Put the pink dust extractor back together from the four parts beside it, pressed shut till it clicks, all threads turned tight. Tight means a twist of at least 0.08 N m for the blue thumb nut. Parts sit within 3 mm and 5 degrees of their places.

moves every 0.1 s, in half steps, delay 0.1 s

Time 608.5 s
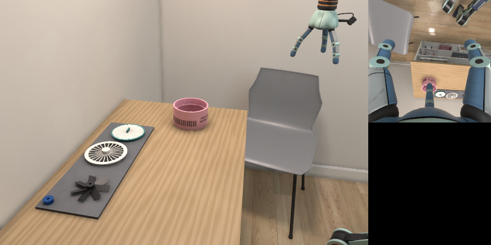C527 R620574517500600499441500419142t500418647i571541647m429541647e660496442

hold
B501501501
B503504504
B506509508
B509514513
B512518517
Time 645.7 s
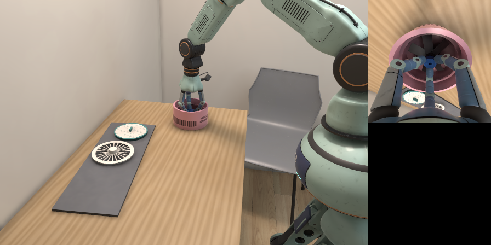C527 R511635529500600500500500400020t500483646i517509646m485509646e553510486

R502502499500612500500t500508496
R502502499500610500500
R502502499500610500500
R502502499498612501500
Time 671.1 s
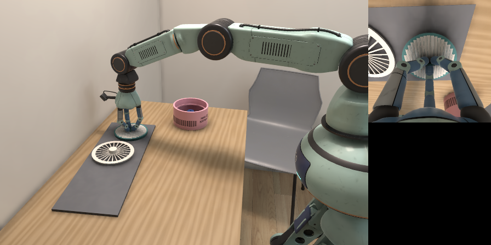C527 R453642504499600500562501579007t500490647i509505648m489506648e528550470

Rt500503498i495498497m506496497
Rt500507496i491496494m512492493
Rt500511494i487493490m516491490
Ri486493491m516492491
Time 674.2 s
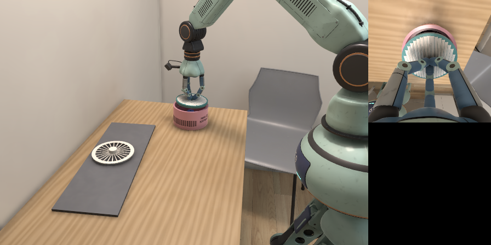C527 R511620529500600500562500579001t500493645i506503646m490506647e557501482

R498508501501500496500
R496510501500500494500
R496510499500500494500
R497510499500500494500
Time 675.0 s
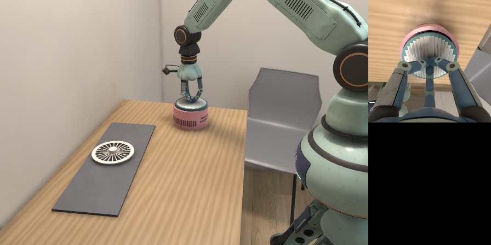C527 R510624530506600500562497579001t500493645i506503646m490506647e554505483

R500504500
R502506499
R500508500
R500510500
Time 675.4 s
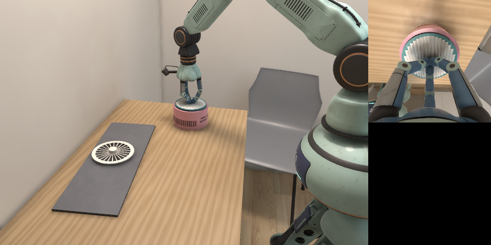C527 R510625529506600500562497579001t500493645i506503646m490506647e553506483

R500512500
R500512500t500510494i490497494
R500510500
R500510500
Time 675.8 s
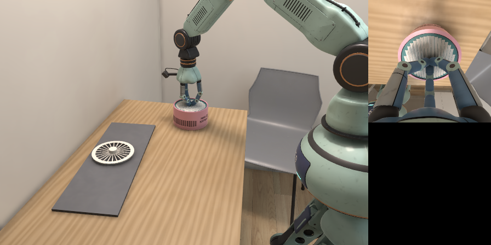C527 R510627529506600500562497579001t500493645i506503646m490506647e553507484

R500508500
R500508500
R500508500
hold
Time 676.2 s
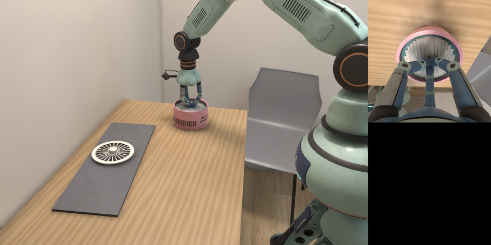C527 R510629529506600500562497579001t500493645i506503646m490506647e552508484

hold
R500502500t500508495i492497496m512491492
Rt500503499i497499499m505497498
R500500500t500499500i501500500m499500500
Rt500497500i503502500m497501500
Rt500495500i504503500m496502500
Rt500489500i509506500m492504499
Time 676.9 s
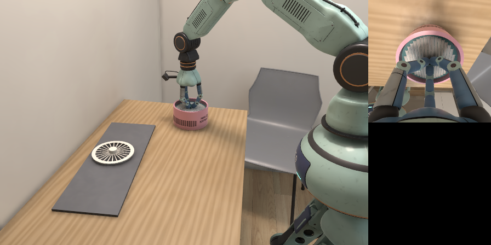C527 R510630529506600500562497579007t500490645i509504646m487508647e552508484

Rt500489501
Rt500493501m497502500
hold
Rm501499500
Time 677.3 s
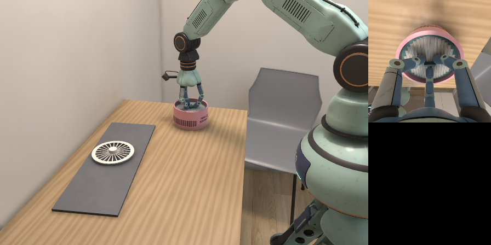C527 R510630529506600500562497579023t500481646i517509646m482511647e552508484

Rt500493501i505503501m497502500
R500494500t500488501i508505501m494503500
R500484500t500487501
R492468494t500494500i504503500
R482454483t500501500
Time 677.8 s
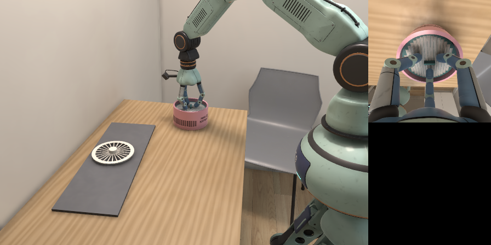C527 R510627529506600500562497579040t500469647i523513647m477513647e553506483

R459456461501500502500
R437470439
R425486428499500503500
R420496426
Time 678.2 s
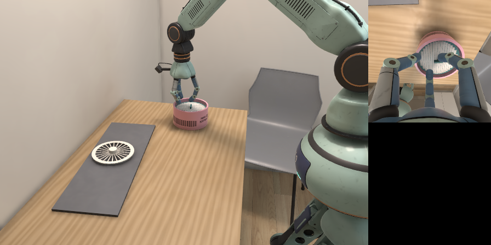C527 R502620522505600500562497579040t500472647i524514647m476514647e551503478

R422500425
R419500424499500503500
R420500426
R422500425
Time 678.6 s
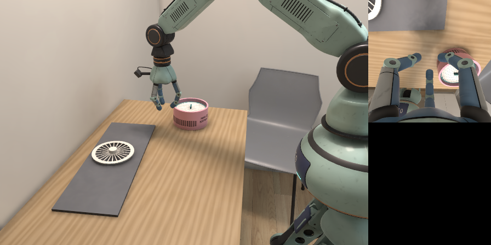C527 R482619503503600500562498579039t500472647i524514647m476514647e542507467

R422500425499500503500
R423500427499500504500
R422504425
R420510426
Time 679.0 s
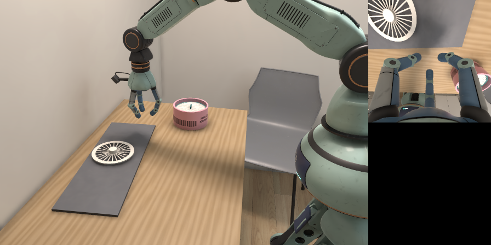C527 R466619487502600500562499579039t500472647i524514647m476514647e534514459

R423522427501500504500
R428534431
R444548445499500503500
R461556465
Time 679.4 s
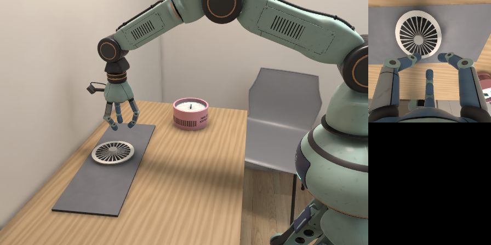C527 R450625471501600501562499579039t500472647i524514647m476514647e526529452

R480548484499500503500
R491532492
R497516499
hold
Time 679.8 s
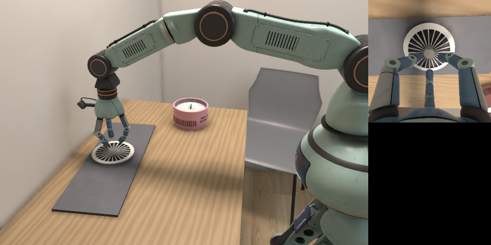C527 R446633468500600500562500579039t500472647i524514647m476514647e524536451

hold
hold
hold
R497508499
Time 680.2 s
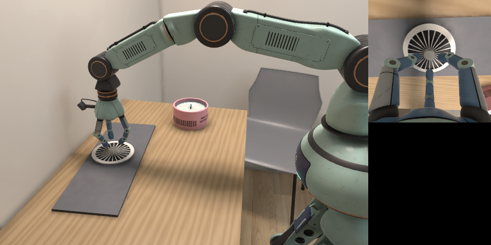C527 R446634468500600500562500579039t500472647i524514647m476514647e524537451

R497518499
R497530499
R498534501t500506500i495497500m505497500
R498528501
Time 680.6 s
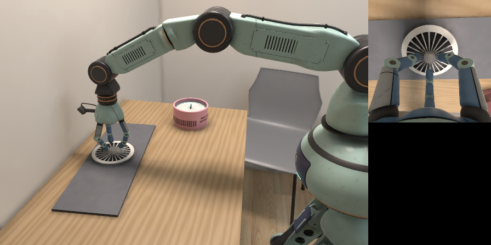C527 R445640468500600500562500579038t500473647i523514647m477513647e523542451

R498518501t500506500m505497500
R500510500
Rt500506498i493496497m507496497
Rt500503500i497498500m502499500
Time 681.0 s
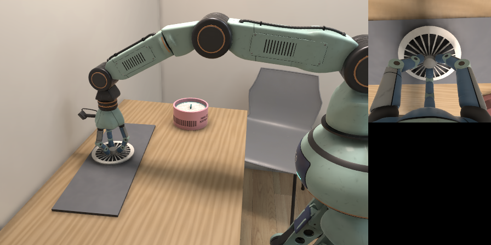C527 R445642468500600500562500579027t500479647i519511647m481511647e523544451

Rt500506498i494496497m507496497
Rt500509496i490494495m511494495
Rt500510495i488493493m513492493
R500498500t500507497i492495496m509495496
R500488500t500506497m508495496
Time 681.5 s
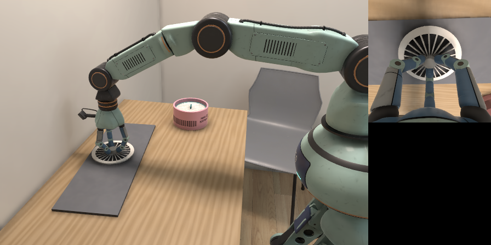C527 R445642468500600500562500579022t500481646i517510646m483510646e523543451

R500474500m509495496
R506452504t500507497i491495496
R514432510t500508497m510494495
R532422527t500509496i489494495m512493494
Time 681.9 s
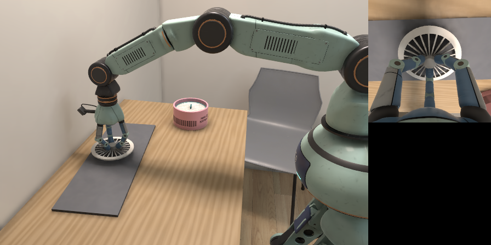C527 R446635469500600500562500579022t500481646i517510646m483509646e524535452

R551422544t500510496i488493494
R566438558m513493494
R575454566502500499500
R581470572
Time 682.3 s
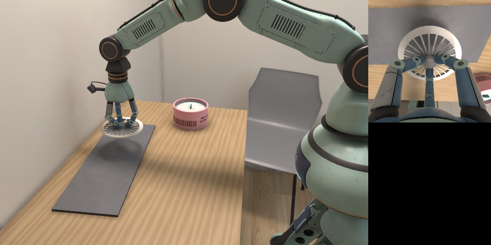C527 R455621477499600500562501579022t500481646i517510646m484509646e530519455

R582480574
R582490574t500508496i489494495m511493494
R582494574
R582498574
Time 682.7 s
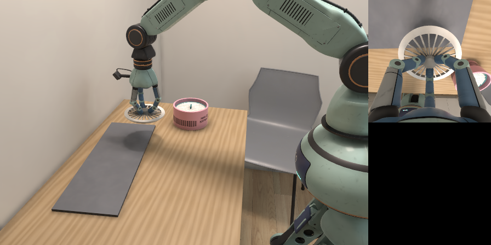C527 R475616495499600501562500579022t500481646i517510646m484509646e542504464

R581500572
R584500573t500510496i487493494m513493494
R584498575i487493493m513493493
R582500574m514492493
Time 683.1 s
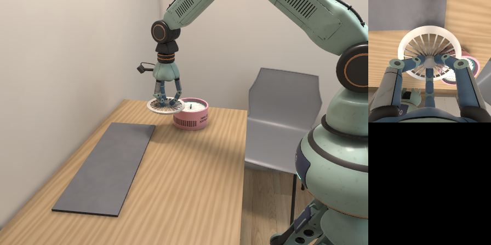C527 R491616509499600500562500579022t500481646i517510646m484509646e549500470

R581502572m513492493
R572508562i487493494m513493493
R560512552
R539516535
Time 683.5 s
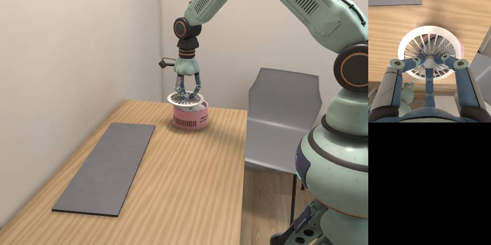C527 R508617524499600500562500579022t500481646i516510646m484509646e557498478

R521518518
R506512506t500509496i488494494m512493494
hold
hold
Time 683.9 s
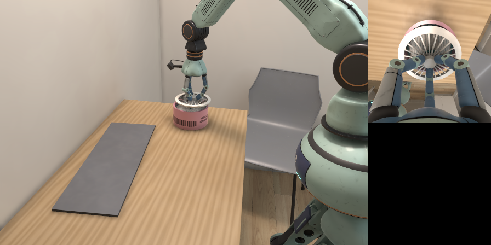C527 R513620529499600500562500579022t500481646i517510646m484509646e558499482

hold
hold
R498504501
R496508501
R496510501
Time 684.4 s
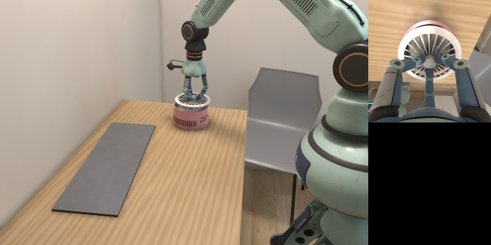C527 R513620529500600500562500579022t500481646i517510646m484509646e558499482

R498510501
R497510499
R496510499
R496510501
